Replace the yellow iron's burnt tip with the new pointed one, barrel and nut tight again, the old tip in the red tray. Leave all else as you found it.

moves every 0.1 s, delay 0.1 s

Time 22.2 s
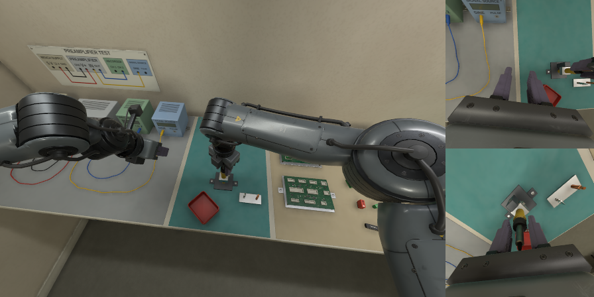C554 R504636324500600500570500428033e559546279 L451610328515587548595500470032e377540259

R500500499500555500500e500500500
R500500500500555500500e501501500
R500500500500555500500e500501500
R500500500500555500500e500500500
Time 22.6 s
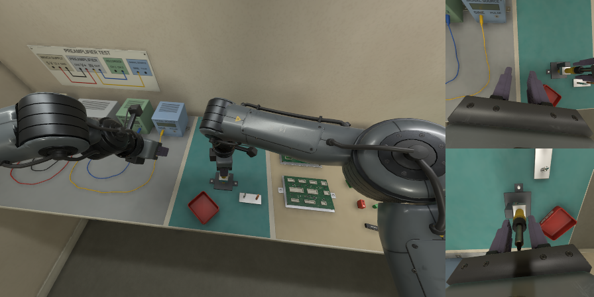C554 R503636324500600500494500400033e559546279 L451610328515587548595500470032e377540259

R500500500500555500500e500500500
R500500500500555500500e501501500
R500500500500555501500e500499500
R500501500500555501500e502500500
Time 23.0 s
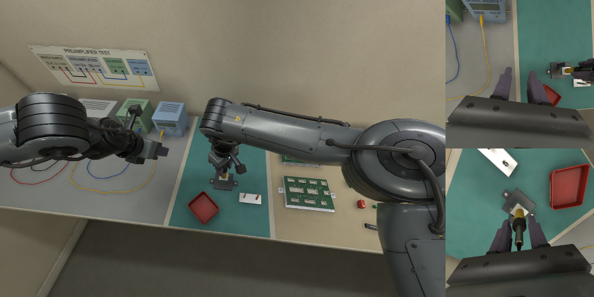C554 R503636324500600500422500438033e559546279 L451610328515587548595500470032e377540259

R501500500500555500500
R500500500500551500500
R499500500500532500500
R500500500
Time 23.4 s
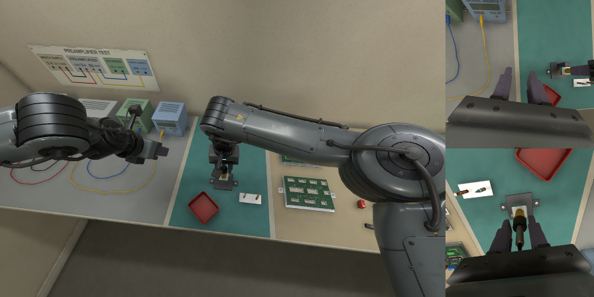C554 R504636324500600500400500504033e560549279 L451610328515587548595500470032e377540259

hold
R500500500500500500466
hold
hold
hold
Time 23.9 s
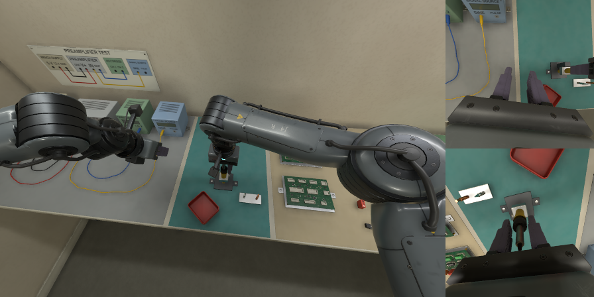C554 R504636324500600500401500514033e560550280 L451610328515587548595500470032e377540259

R500500500500496500500
R500500500500476500500
R500500500500456500500e497488497
R500500500500447500500
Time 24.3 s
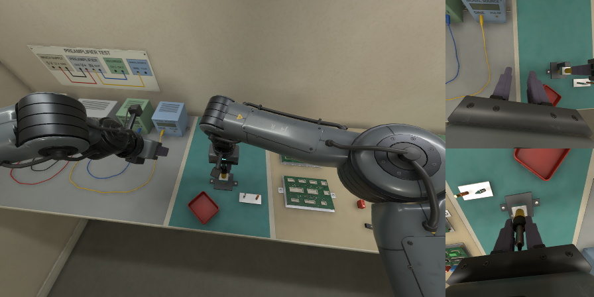C554 R504636324500600500400500507024e560549280 L451610328515587548595500470032e377540259

R500500500500445500500
R500500500500445500500e494485495
R500500500500446500500
R500500500500445500500
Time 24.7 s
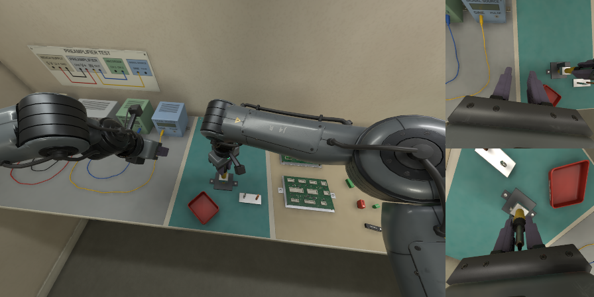C554 R504636324500600500433500426024e558543278 L451610328515587548595500470032e377540259

R500500500500445500500e491485494
R500500500500445500500
R500500500500445499500
R500500500500445499500e495494497
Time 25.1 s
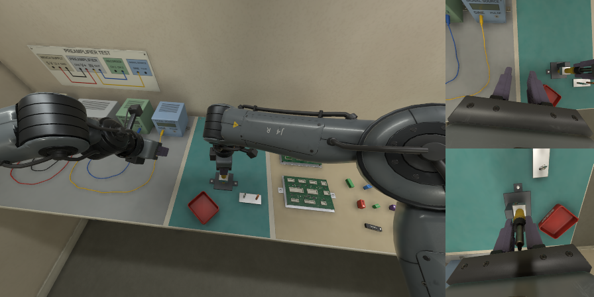C554 R504636324500600500510500400024e555536275 L451610328515587548595500470032e377540259

R500500500500446500500e499499499
R500500500500446500500e500500500
R500500500500445500500e500500500
R500500500500445500500e501501501
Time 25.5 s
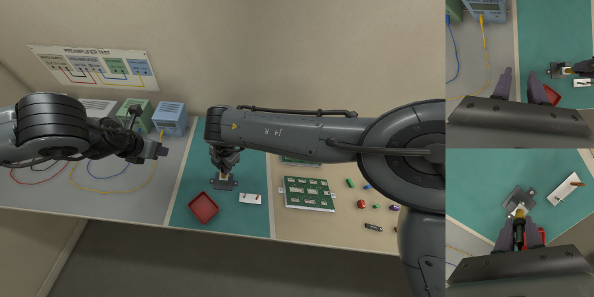C554 R504636324500600500580500440024e553535274 L451610328515587548595500470032e377540259

R500500499500445500500e500500500
R500500500500445500500e499499499
R500500499500445500500e499498499
R500500500500445500500e499499500
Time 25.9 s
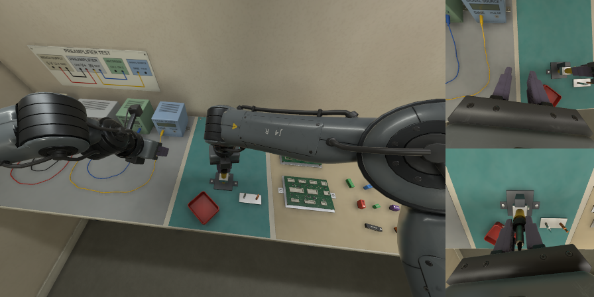C554 R504636324500600500600500509024e553534274 L451610328515587548595500470032e377540259

R500500500500445499500e500502501
R500500500500445500500e500500500
R500500500500445500500e499498499
R500500500500445500500e500499499
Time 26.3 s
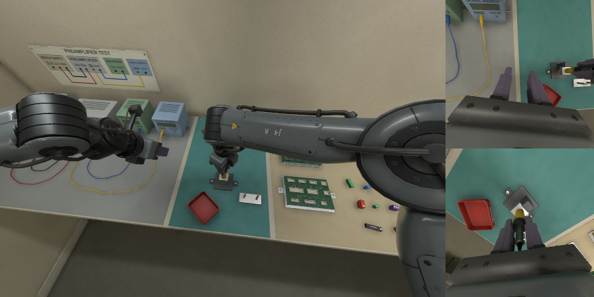C554 R504636324500600500552500586024e553535274 L451610328515587548595500470032e377540259

R500500500500445500500e501501500
R500500500500445500500e501501500
R500500500500445500500e499498499
R500500500500445500500
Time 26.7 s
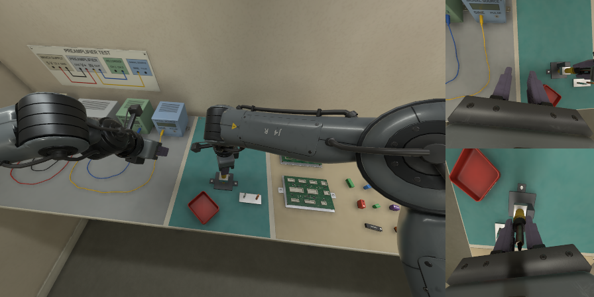C554 R504636324500600500471500596024e553534274 L451610328515587548595500470032e377540259

R500500500500449500510
R500500500501468500509
R500500500500489500500
hold
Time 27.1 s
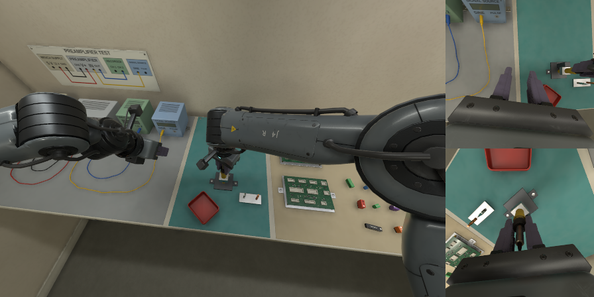C554 R504636324500600500418500558024e550531272 L451610328515587548595500470032e377540259

hold
hold
hold
hold
R500500500501523500500
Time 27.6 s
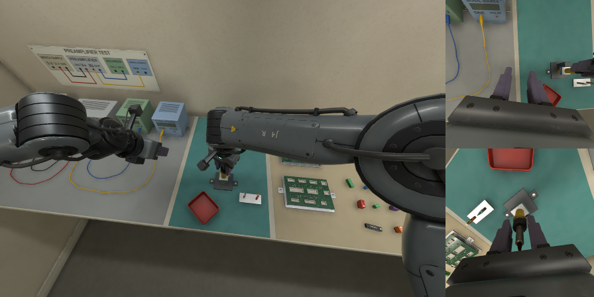C554 R504636324500600500416500554033e550531272 L451610328515587548595500470032e377540259

R500500500500546500500
R500500500500554500500
R500500500500555500500
R500500500500555500500
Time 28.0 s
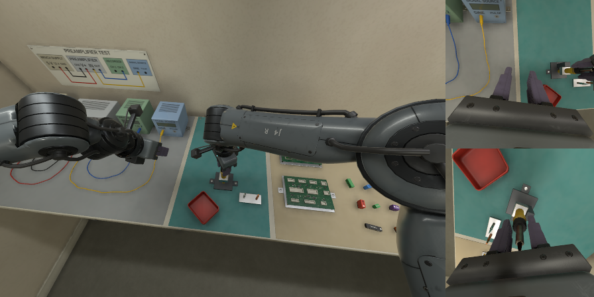C554 R503636324500600500467500594033e553535274 L451610328515587548595500470032e377540259

R500500500500555500500
R500500500500554500500
R500500500500555500500
R500500500500555500500
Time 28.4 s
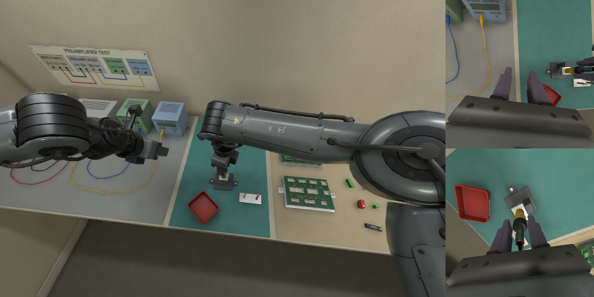C554 R503636324500600500538500592033e557541277 L451610328515587548595500470032e377540259

R500501500500554500500e504512504
R500500500500554500500e502504501
R500500500500555500500e499497499
R500500500500555500500e500500500
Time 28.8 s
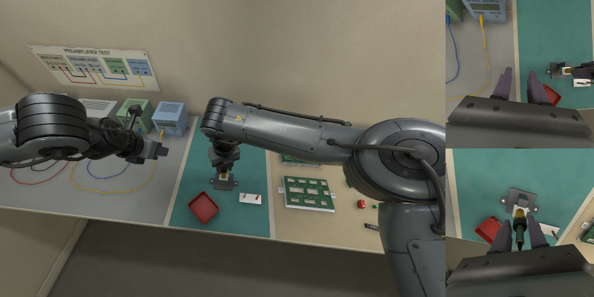C554 R503636324500600500597500524033e559546279 L451610328515587548595500470032e377540259

R500500500500555500500e500500500
R500500500500555500500e500500500
R500500500500555500500e500500500
R500500500500555500500e500500500
